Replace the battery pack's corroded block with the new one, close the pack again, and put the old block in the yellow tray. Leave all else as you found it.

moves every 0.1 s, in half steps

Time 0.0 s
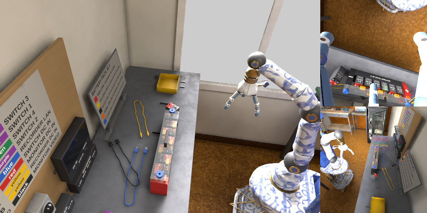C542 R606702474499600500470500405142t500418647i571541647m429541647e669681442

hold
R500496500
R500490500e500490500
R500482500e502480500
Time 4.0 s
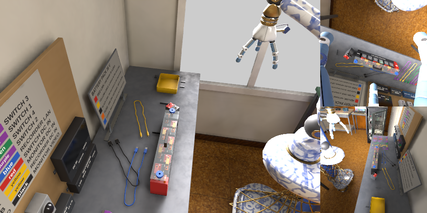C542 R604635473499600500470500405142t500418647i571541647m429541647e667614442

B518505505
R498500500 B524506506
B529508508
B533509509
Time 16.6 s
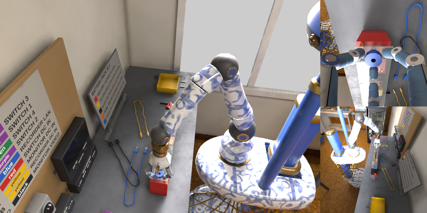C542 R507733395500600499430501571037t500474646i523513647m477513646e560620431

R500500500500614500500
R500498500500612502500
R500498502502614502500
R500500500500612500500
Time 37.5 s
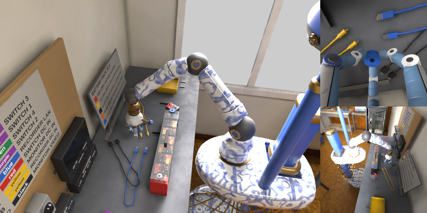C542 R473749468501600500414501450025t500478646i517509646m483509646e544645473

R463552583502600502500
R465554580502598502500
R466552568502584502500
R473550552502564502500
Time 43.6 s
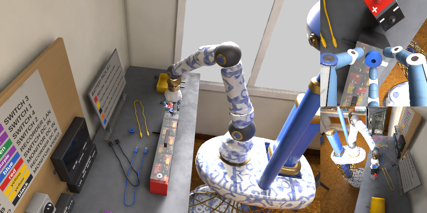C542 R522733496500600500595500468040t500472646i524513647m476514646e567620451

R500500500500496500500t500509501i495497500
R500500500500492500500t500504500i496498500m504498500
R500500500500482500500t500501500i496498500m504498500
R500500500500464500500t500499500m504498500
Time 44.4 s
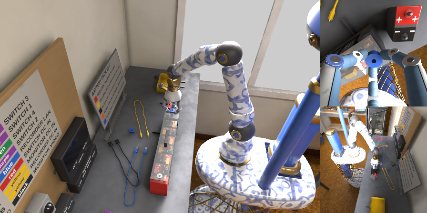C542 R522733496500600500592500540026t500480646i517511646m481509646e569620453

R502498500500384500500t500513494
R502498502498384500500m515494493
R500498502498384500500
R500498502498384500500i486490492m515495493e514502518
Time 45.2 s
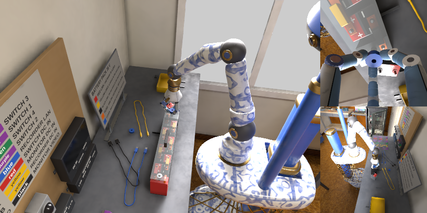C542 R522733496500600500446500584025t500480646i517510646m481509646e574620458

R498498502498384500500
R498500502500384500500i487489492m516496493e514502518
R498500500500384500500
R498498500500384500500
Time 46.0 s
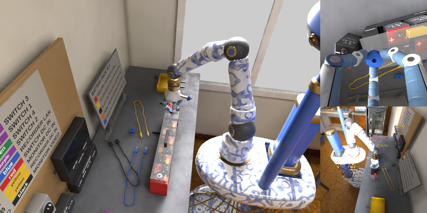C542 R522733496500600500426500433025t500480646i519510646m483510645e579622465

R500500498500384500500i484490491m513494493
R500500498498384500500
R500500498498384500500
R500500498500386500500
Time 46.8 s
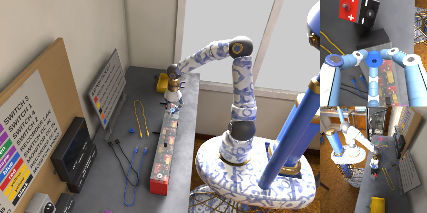C542 R522733496500600500560500420025t500480646i518510646m482510645e586625474

R500500500500498500500t500508497i490492495m509498497
hold
R502500500500502500500t500506497i492494496m507498497
R502500500500510500500t500502499i497498499m503499499
R500500500500520500500t500500499i501500500m500500499
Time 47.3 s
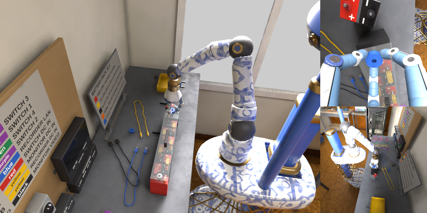C542 R522733496500600500558500419027t500479646i519510646m482511646e586625473

R500500500500536500500t500499500i501501500m499500500
R500500500500554500500t500499500i501501500m498501500
R500500500500580500500t500498500i501502500m498501500
R500500500502600500500t500498500i502502500m497501500e486492480
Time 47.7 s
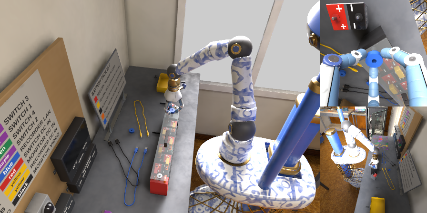C542 R522733496500600500521500402031t500477646i521511646m480512646e583624471

R500498500502610500500m499500500
R500498500500614500500t500498500
R500498500500614500500t500498500m499501500
R500500500502612500500m499501501
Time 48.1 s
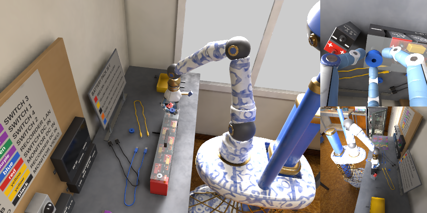C542 R522733496500600500442500419035t500475646i522513646m479512646e580622466

R500500500502614500500
R500500500500614500500
R500500500500612500500m499500500
R500498500500612500500
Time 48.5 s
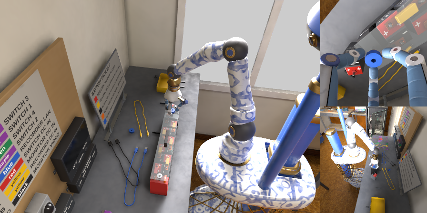C542 R522733496500600500401500490036t500474646i523513646m478513647e576621462

R500498500502614500500
R500500500502614500500
R500500500500612500500e493500493
R500500500500612500500
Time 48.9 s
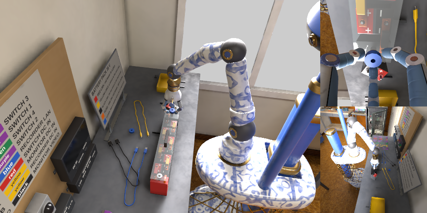C542 R522733496500600500427500568037t500474646i523513646m477513646e574620459

R502500502500614500500
R500498500502612500500
R500498500502612500500
R500500500502614500500
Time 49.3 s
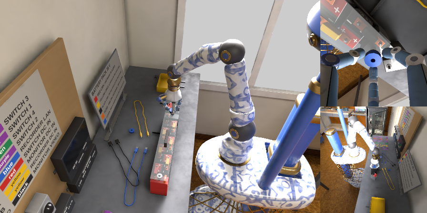C542 R522733496500600500504500600037t500474646i523513646m477513646e572620456

R500500500502612500500
R500500500502614500500
R500500500502614500500
R500500500500612502500e497500494
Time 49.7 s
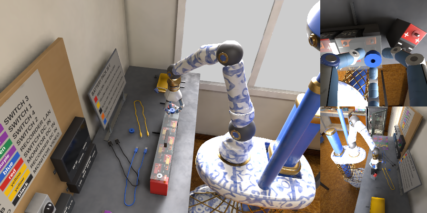C542 R522733496500600500577500564037t500474646i523513646m477513646e569620453

R500500500502614502500
R500498500502612500500
R500498498500598500500
R500500500500580500500
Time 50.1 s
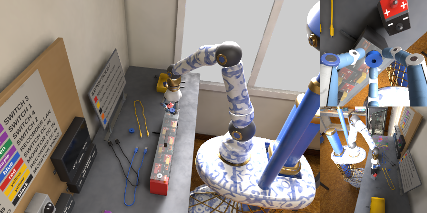C542 R522733496500600500599500488037t500474646i523513646m477513646e568620451

R500500500500546500500
R500500500500516500500
hold
hold
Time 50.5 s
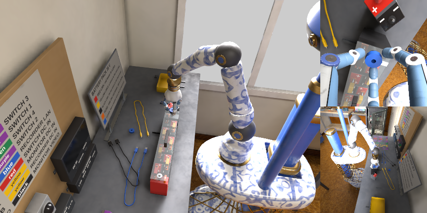C542 R522733496500600500595500467037t500474646i523513646m477513646e567620451

R500500500500496500500t500502500i498499500m502499500
R500500500500492500500t500504500i496498500m504498500
R500500500500482500500t500504500i496498500m504498500
R500500500500466500500t500504500i496498500m504498500
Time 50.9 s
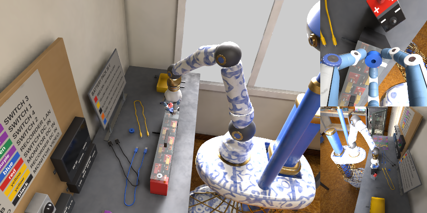C542 R522733496500600500597500474030t500477646i520511646m479511647e568620451

R500498500500432500500t500501499i498499499m502499499
R500498500500400500500t500505498i494496497m508497497
R500500500500388500500t500508496i490493494m513495494
R500500500498382500500t500510496i488492493m515494493
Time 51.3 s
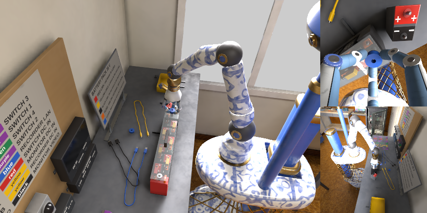C542 R522733496500600500592500539027t500479646i518511646m480510646e569620452

R500498502498384500500t500510496i487491493m516494492e514500518
R500498502500384500500t500510496i486491493m517494492
R500498502500384500500
R500498500498384500500
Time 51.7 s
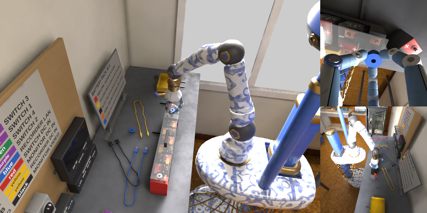C542 R522733496500600500530500595025t500479646i518510645m481509646e571620455

R500498502498384500500m516495493
R498498502500384500500
R498498500500382500500
R498498500498384500500
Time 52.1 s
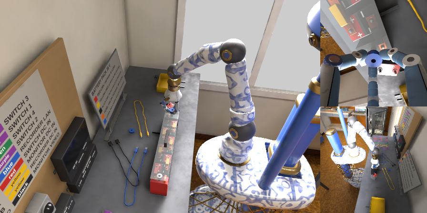C542 R522733496500600500446500584025t500479646i518510646m481509646e573620458

R498500500498382500500e514504520
R500500500500386500500
R500498500500386500500
R498500500500384500500
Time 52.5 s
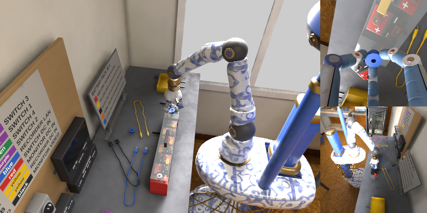C542 R522733496500600500401500513025t500479646i518509646m482509646e576621461

R498500500498384500500
R500498500498384498500
R500500500500384500500t500511495m516496493e516506521
R500500500500384500500
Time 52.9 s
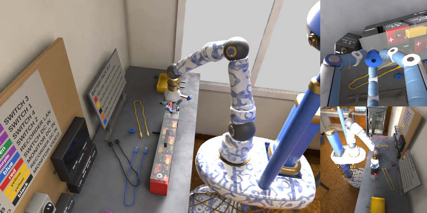C542 R522733496500600500426500432025t500479646i518509646m482509646e579622465

R500500500500384500500
R498500500498382500500
R500500500498382500500
R500500500500386500500
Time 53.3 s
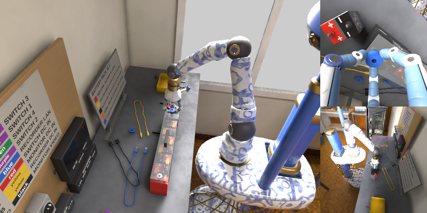C542 R522733496500600500505500400025t500480645i519510646m482510646e582623469

R500500498500400500500e521512526
R500500500498416500500
R500500500498452500500t500510496i484493492
R500500500500484500500
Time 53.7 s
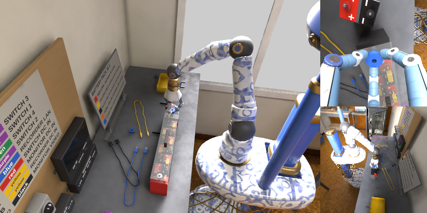C542 R522733496500600500560500420025t500480645i519510646m482510646e586626474

Rt500507497i487494494m513496494
Rt500505498i489495495m510497496
R500500500500502500500t500504498i491496496m508498496
R500500500500510500500t500502499i497498499m503499499
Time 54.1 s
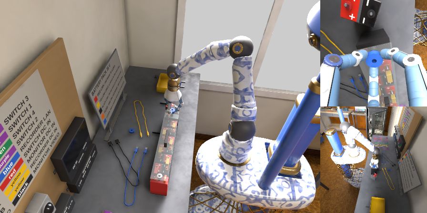C542 R522733496500600500559500420026t500480645i519510646m482511646e586626474

R500500500500520500500t500499500i501500500m500499500
R500500500500536500500i501501500m499500500
R500500500502554500500t500498500i501501500m498501500
R500500500502580500500t500498500i501502500m498501500
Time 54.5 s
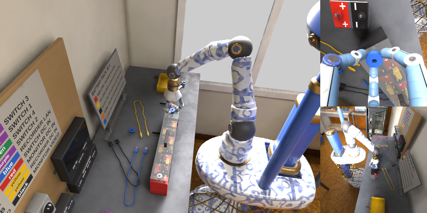C542 R522733496501600500530500405030t500478646i521511646m480512646e584624472

R502500500500600500500
R500498500500610502500
R500498500502612500500t500499500i501501500m499501500
R500498500502612500500t500499500m498501500
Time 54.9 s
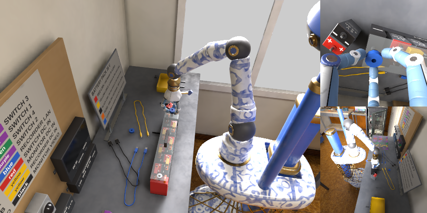C542 R522733496500600500451500413033t500476646i522512646m479512646e580622466

R500500500500612500500t500498500
R500500500500614500500t500498501
R500500502502612500500
R500500502502614500500
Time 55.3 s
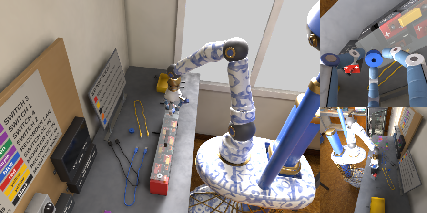C542 R522733496500600500402500480036t500474647i522513646m478513646e577621462

R500498500500612500500e492498491
R500498500500612500500
R500500500500614500500
R500500498502614500500
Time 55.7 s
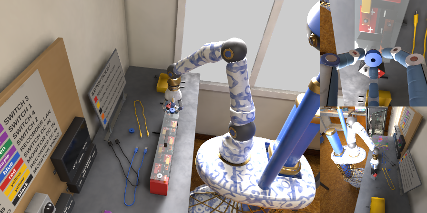C542 R522733496500600500420500560036t500474647i522513646m478513646e575621459

R500500500502612500500
R500500500500612500500
R500500500500612500500
R500498500502612500500
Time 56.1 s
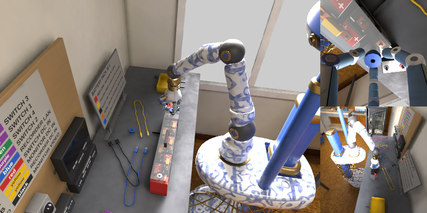C542 R522733496500600499482501598036t500474647i522513646m478513646e572620457

R500498500502614500500
R500500500502612500500
R500500502502612500500e495500495
R500500500502612500500
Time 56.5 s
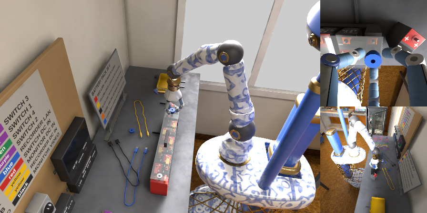C542 R522733496500600500570500572036t500474647i522513646m478513646e570620454

R502500500502614502500
R500500498502614502500
R500498500500610500500
R500498500500598500500
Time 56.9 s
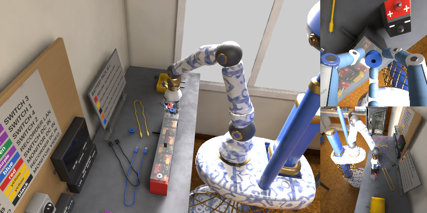C542 R522733496500600500600500497036t500474647i522513646m478513646e568620452

R500500500500580500500
R500500500500548500500
hold
hold
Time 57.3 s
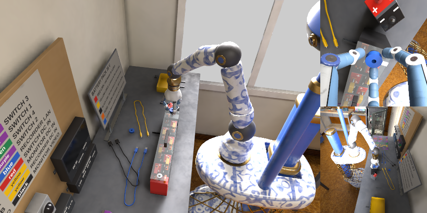C542 R522733496500600500595500468036t500474647i522513646m478513646e567620451

hold
R500500500502498500500t500505500i496498500m503498500
R500500500500494500500
R500500500500482500500t500505500i496498500m503498500
R500500500500464500500t500504500i496498500m504498500
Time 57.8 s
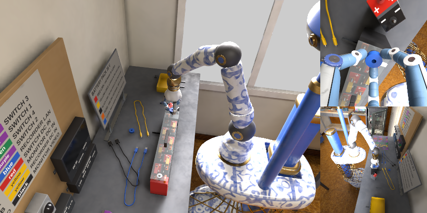C542 R522733496500600500596500474029t500478647i519511646m479512646e567620451

R500500500500430500500t500502499i498499499m503499499
R502500500500400500500t500505498i493496497m508497497
R502500502498388500500t500509496i489493494m512495494
R500500502498384498500t500511495i487492493m515494493e514500518
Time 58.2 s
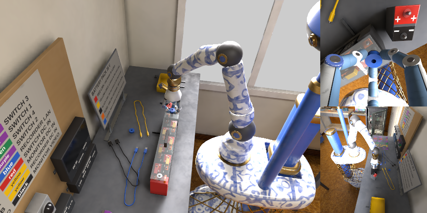C542 R522733496500600500592500538027t500479647i517511646m480510646e569620452

R500498502500382500500t500512495i486491493m516494493
R500498502498384500500t500512494i486491492m517494492
R500498502498384500500i487491493
R500498502500384500500m516495493
